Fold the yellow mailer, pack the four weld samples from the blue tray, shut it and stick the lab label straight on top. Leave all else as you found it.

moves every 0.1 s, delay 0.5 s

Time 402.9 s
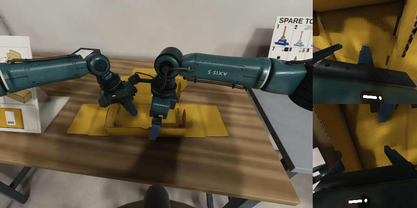C542 R497600333479598495506507600108e579545309 L481603351543590498413542528000e403541301 E500542

hold
hold
R501510502493500500500 L497494498497499501540e499493500
R500509501491500501500 L495475501498499502540e499483499
R500508501490500501500 L492462511501504504540e504479502
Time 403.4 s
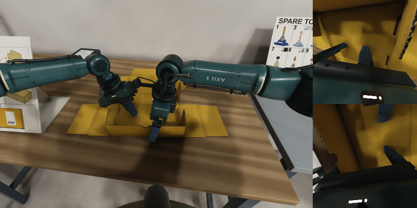C542 R497603334479598497507504600107e579546309 L481603351543590499413541528000e402541301 E500542

R500508500490500500500 L490460519504510508540e513477506
R500509499492500500500 L487463526506516513540
R501510499 L486468528507522516540
L487479525507527513540
L488492519506531509540
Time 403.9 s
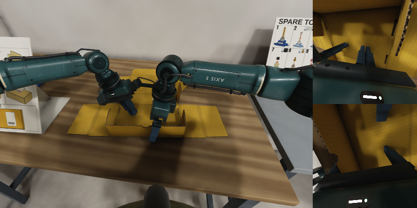C542 R497602335478598495507507600107e579546309 L480596351541591498413540527013e403536301 E500542

L488501515505534507540
L488503514504535507540e515497504
L488504513504535506537
L488503513504535506500
L489505513504535506500
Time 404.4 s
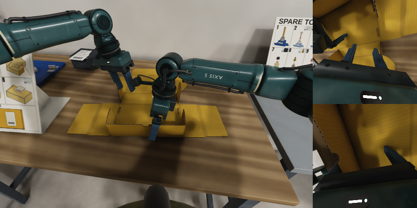C542 R497602335479597491507510599107e578546309 L473581363520598498423517562058e415528306 E500542

L490506513504533506500
L493514509503523504500
L496524505501513502500
L498531502e499511501
L499531501e499510501
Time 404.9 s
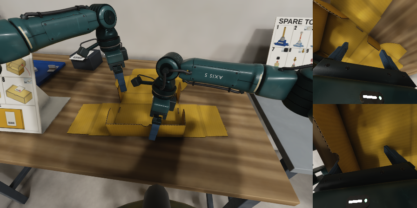C542 R497602335479597491507510599107e578546309 L468581369507600497469505595098e421528308 E500542

L500520501
L500508501
L500502501
L500502501500500500500
hold
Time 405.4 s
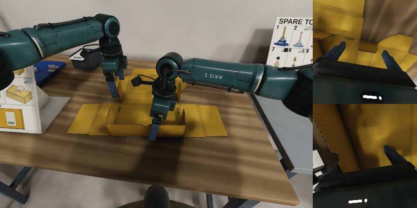C542 R497602335479597491507510599107e578546309 L464591372500600500504500600108e423533309 E500542

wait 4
L500502502
L499502503
L500502502
hold
hold
R501512499 L498503498
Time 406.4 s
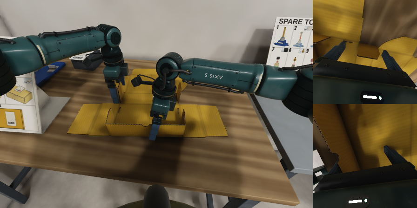C542 R497602335479597491507510599107e578546309 L464595372500600500504500600108e422534309 E500542

R501513499 L497504495
R501514499 L496504494
R501515499 L497503494
L498497493
L499492491
